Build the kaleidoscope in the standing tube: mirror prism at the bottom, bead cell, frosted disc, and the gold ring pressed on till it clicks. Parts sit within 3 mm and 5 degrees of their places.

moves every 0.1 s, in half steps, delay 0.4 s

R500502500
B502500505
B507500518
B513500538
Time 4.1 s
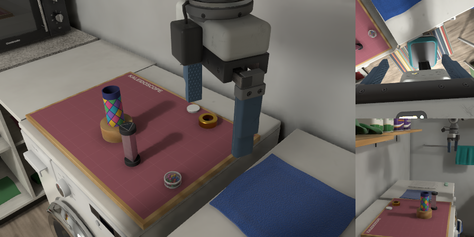C534 R509556329500600500538500407110e437475275

R501504504 B519501559
B523501576
R498502502 B527502588
B527502592
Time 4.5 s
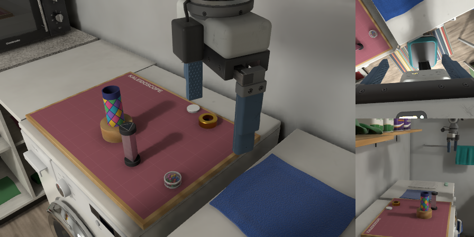C534 R509556331500600500539501408110e437475276

B525502592
B520503581
B516506562
B508506538
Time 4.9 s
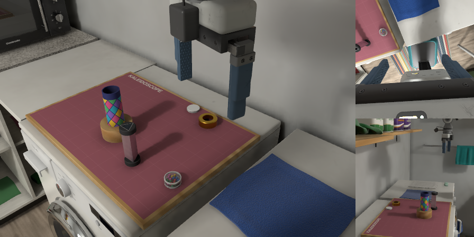C534 R507556348500600500552500415110e444475282

R500502498
hold
R499500496
hold
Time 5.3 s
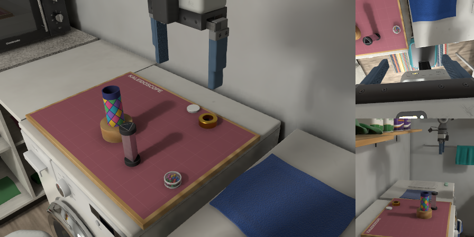C534 R501556364500600500566500425110e450475289

hold
R500502500
hold
hold
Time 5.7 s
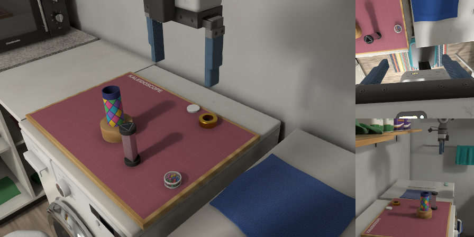C534 R500556364500600500567500426110e450475289

hold
hold
R490516513500500500460 B500500500
R477532527500500500460
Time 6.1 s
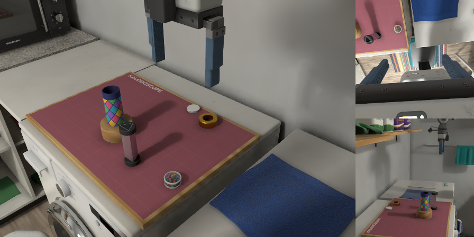C534 R500556364500600500567500426110e450475289

R462552545500500500460
R454564557500500500460
R447572564500500500467
R445574566
R445572566
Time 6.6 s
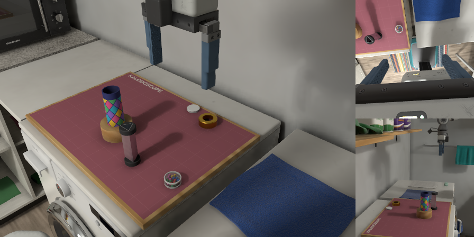C534 R498559366499600500567500426106e451475290

R445572566
R444572568
R444572568
R445574566
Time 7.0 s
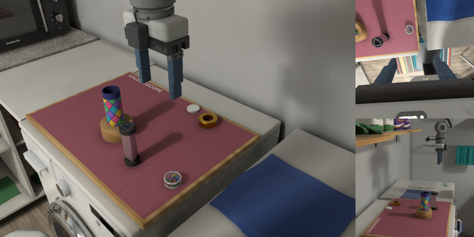C534 R488572378500600499567500426070e455476301

R447574564
R454572555
R462564545
R475550530
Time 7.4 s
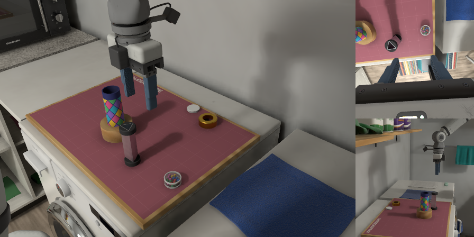C534 R477586392500600499567499426064e456480316

R485534518
R495518507
hold
hold
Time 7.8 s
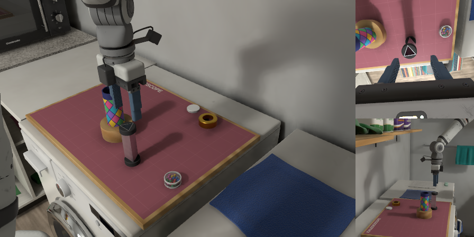C534 R467601403500600499567499426064e456486331

hold
R503512496
R505522495500500500495
R505530497
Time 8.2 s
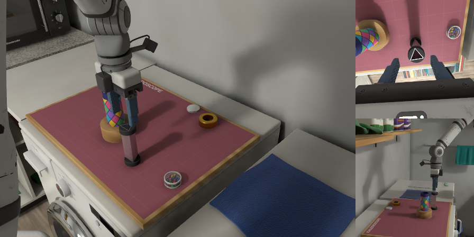C534 R465605406500600500567500426064e455488335

R502530498500500500484
R500526500
R500518500
R500510500
R500506500
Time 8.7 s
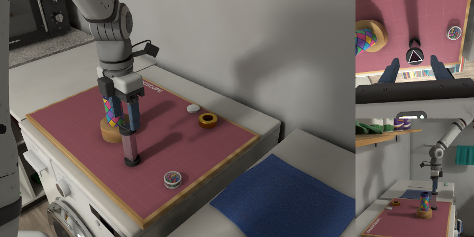C534 R466608405500600500567500426060e456489337

hold
R500502500500500500486
hold
hold
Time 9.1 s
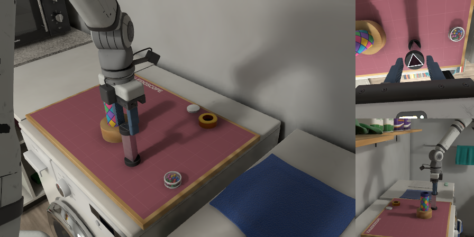C534 R466612405500600500567500426048e456490339

hold
hold
R500502500500500500494
hold
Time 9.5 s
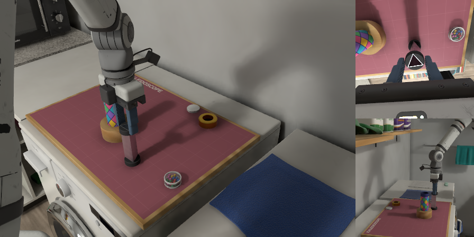C534 R466612405500600500567500426039e456490339

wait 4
R500504500
hold
hold
R497484506
R493460515
R488432524
R485414530
R484406536
R482406538
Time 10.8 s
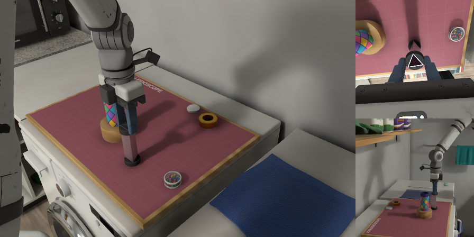C534 R466611406500600499567500426037e456490339

R481408540
R479410543
R475420555
R469436566
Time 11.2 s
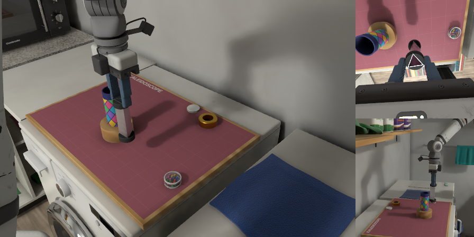C534 R463595412500600500567500426037e454487334

R468468572
R468498570
R475512555
R482514536
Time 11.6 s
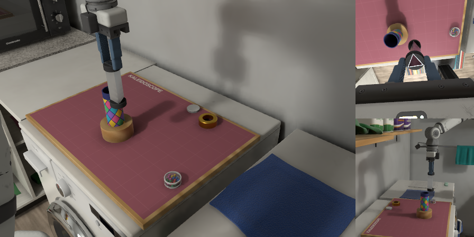C534 R459576421500600500567500426037e452487334

R492508515
hold
hold
hold
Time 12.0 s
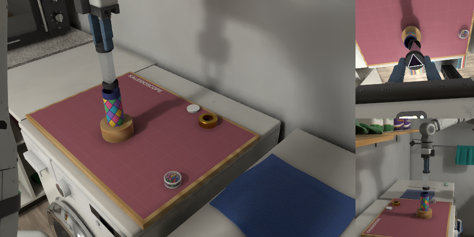C534 R453572435500600499567500426037e450494345

R500504498
R502508498
R502510498
R500512500
R500514500
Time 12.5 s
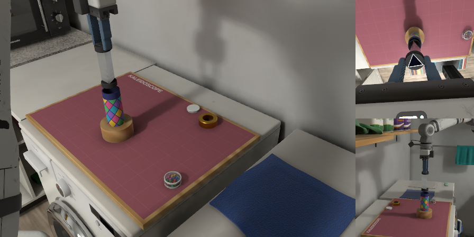C534 R452573437500600500567500426037e450495346

R500514500
R500512500
R500512500
R498510500
